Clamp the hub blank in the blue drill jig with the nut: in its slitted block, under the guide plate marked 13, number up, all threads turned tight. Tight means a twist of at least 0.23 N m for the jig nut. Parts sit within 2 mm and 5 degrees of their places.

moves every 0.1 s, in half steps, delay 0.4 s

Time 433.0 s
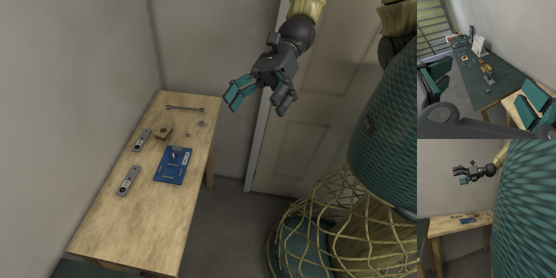C547 R521580345446530421434543562112e596474460

hold
B497500505
B490500518
R502498497 B480499534
R506498494 B472499549
R507498492 B466498559
B463498565
R501500498 B462498564
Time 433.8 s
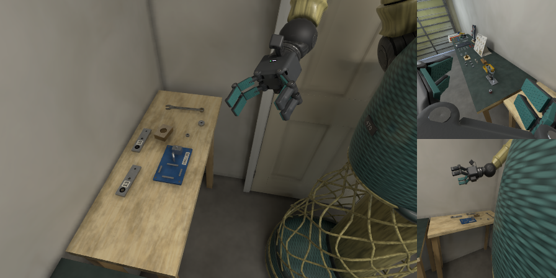C547 R524580340449530419432543559112e595474458

B464498560
B470498551
B478499537
R495502501 B488500519
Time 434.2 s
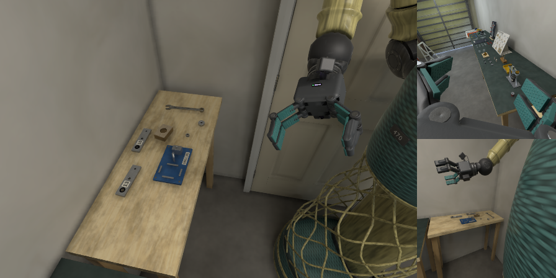C547 R543580317462530412423543548112e594474444

hold
R493500505
hold
hold
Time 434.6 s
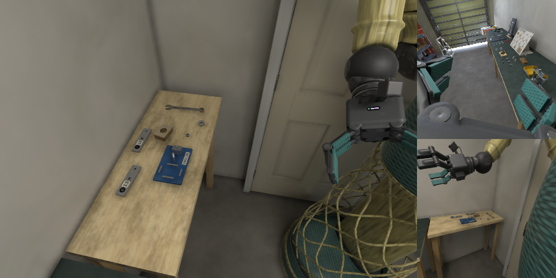C547 R565579299476530408417543536112e595473432

hold
hold
hold
hold
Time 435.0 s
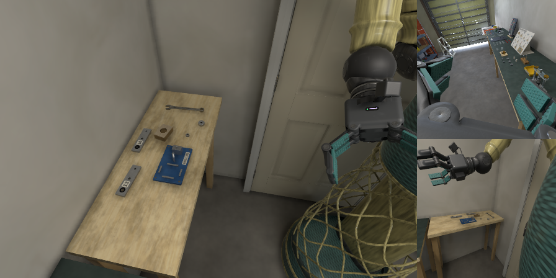C547 R564580299477530407417543535112e595474432

hold
R503500499
R497504505500500500494
R487510515
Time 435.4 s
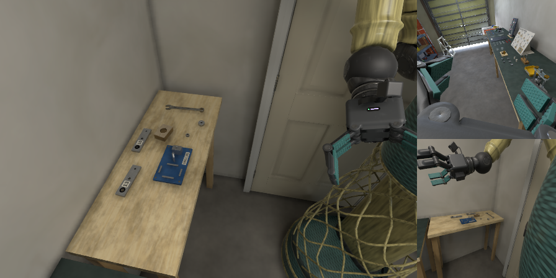C547 R565580299477530407417543535112e595474432

R475520532500502500500
R461534551503506499500
R450544566504510498500
R443548574506514497500
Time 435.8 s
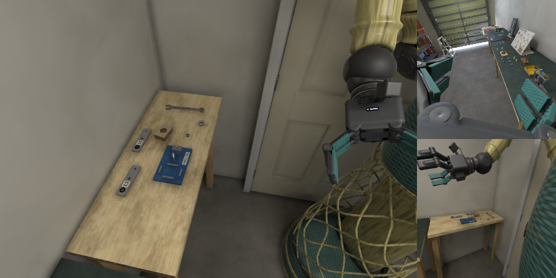C547 R564580299477530407417543535108e594474433

R441552577509518496500
R441552577509522496500e503502511
R442552575512526495500e505496499
R442552575512526495500e504492489
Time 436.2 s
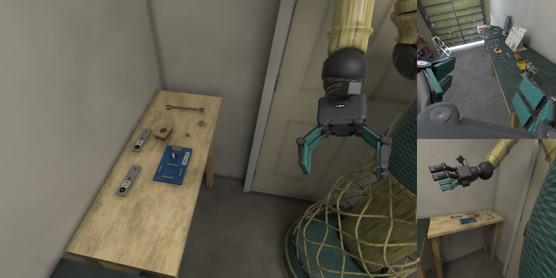C547 R557586309473531409418543538106e590479440

R441552577512526495500e503492483
R440554579512526495500
R441552577512526495500
R440552576512526495500
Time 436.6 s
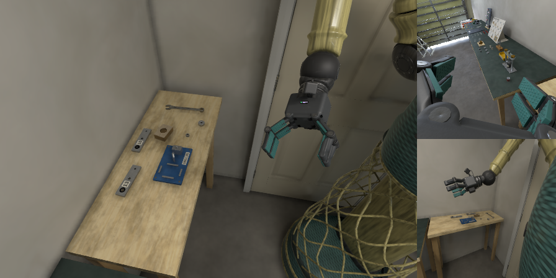C547 R542599328459539417428542555106e589481445

R440552576512526495500
R440552576512526495500
R439552578512526495500e484496433
R440552579512526495500e481496417
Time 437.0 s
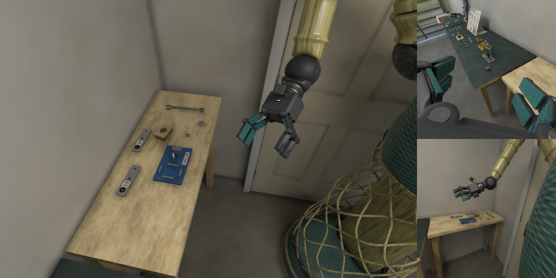C547 R529610346447546429441540570106e588481443

R441550574512528495500e479500405
R441552574512528495500e475506388
R440552576512526495500e470516392
R439552578512526495500e465526397
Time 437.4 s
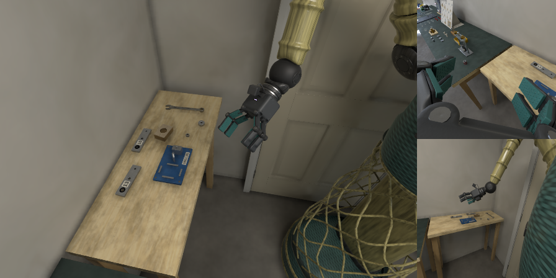C547 R516622363437553444456535583106e584481435

R440550579511526497500e464532403
R440550579511526497500e462542402
R440552576512526495500e460550398
R440552576512528495500e459558391
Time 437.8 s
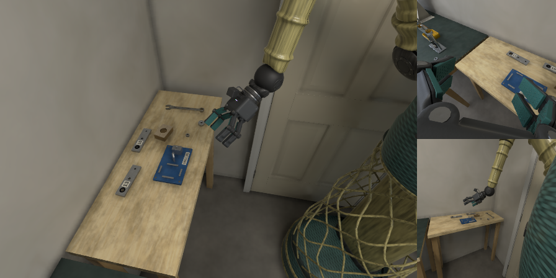C547 R503633380430560461474530592106e578483416

R440552576514528496500e459568391
R440550576514526496500e459574407
R440550576512526495500e459580416
R440550576511526497500e459584428
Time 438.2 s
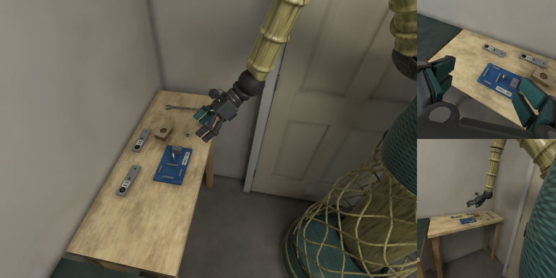C547 R491643395427564476490524596106e569492398

R440552576511526497500e459582451
R440552576512526495500e461586456
R441552577512526495500e462598446
R442552575513526498500e464610442
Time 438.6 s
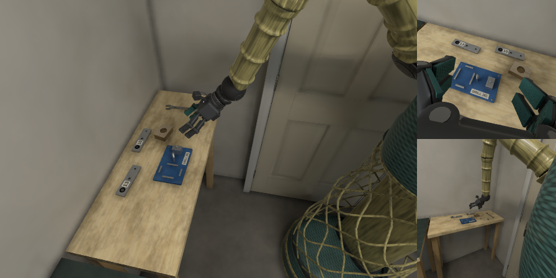C547 R477656414427568498511515598106e560507381

R442552573513524498500e465608461
R443554571508520498500e464600486
R447550567505514499500e466596494
R455544557504510500500e472590496
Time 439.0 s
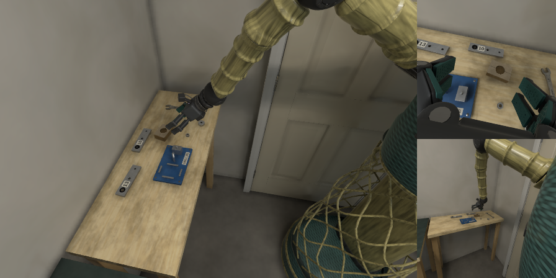C547 R463668432430570516529507595106e551526372

R467532541e481572496
R479522525502502501500e488552497
R489510512e495526497
Re499514495
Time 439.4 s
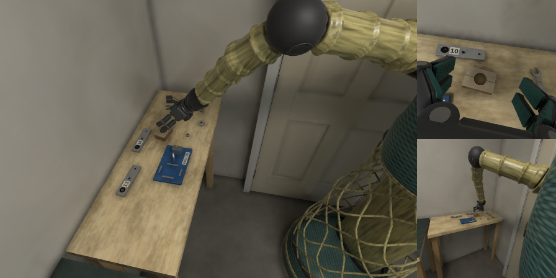C547 R451679447435570529541501591106e542547370

R500500500
hold
hold
hold
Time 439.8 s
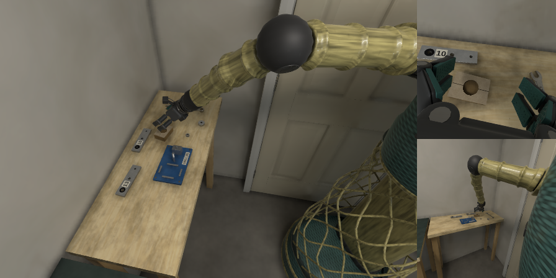C547 R447683452435570530543501590106e539558370

R492506493
R485514487e500522488
R478526482502500501500e500546477
R475536479e497548485
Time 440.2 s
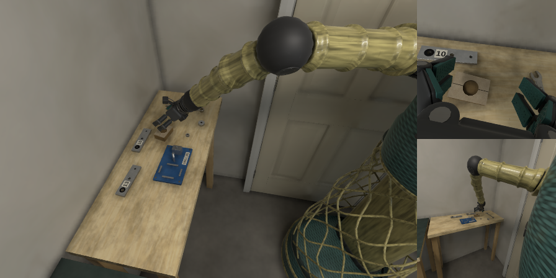C547 R447683452435570530543501590106e539559370

R484538484e496544491
R495532497e497538494
R502526501500498500500
R502516501
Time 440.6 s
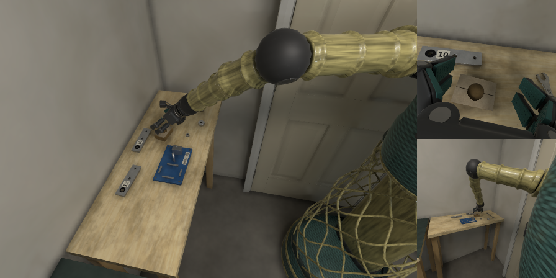C547 R444687450435569531543500590106e539564368

R501508498
R501502498
hold
R502498501500500500462
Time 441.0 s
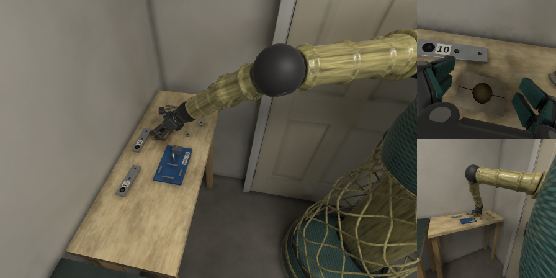C547 R442694448435569530542500591106e538571367

hold
hold
hold
hold
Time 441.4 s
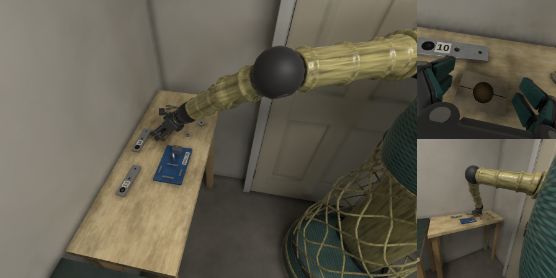C547 R442695448434569530542500591106e538573367

hold
hold
hold
R500484500
